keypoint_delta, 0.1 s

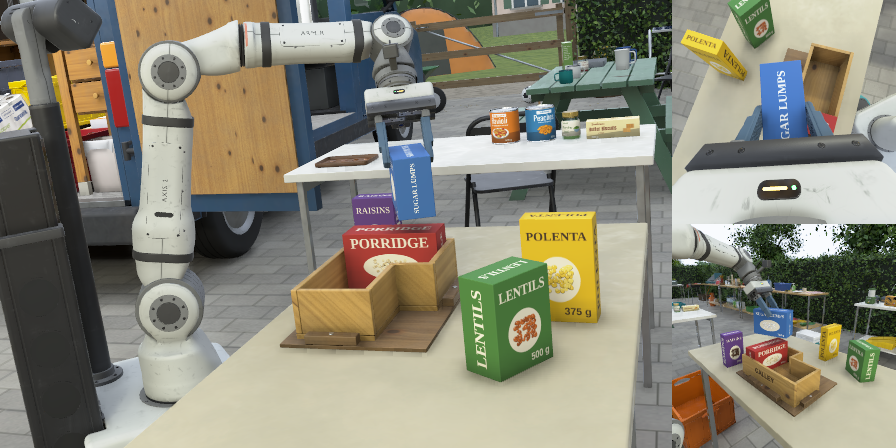R 88 217 1303, 0 80 -60, -100 0 0, 57. Base. Camera 442, -3 23 97, 99 12 0

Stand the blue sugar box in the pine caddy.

R471495472475501492486501511 B500500500
